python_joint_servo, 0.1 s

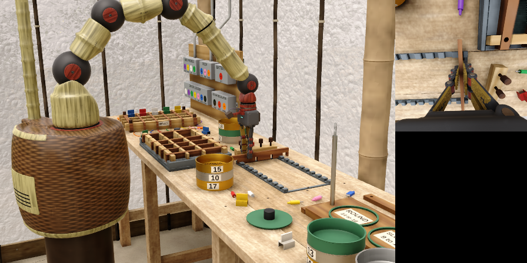R joints 28 37 34 71 0 37 -6, 608 -303 44, 1 0 -100, 38 92 0, 9. Torso joints 306. Base. Camera -814 -1468 605, 68 69 -25, 71 -71 -3
arm.servo_j([0.486, 0.650, 0.591, 1.245, 0.006, 0.644, -0.096])
arm.gripper.move(0.009)
torso.move(0.306)
base.move(0.000, 0.000, 0.000)

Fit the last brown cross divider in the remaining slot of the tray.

arm.servo_j([0.486, 0.619, 0.586, 1.263, 0.006, 0.663, -0.095])
arm.gripper.move(0.000)
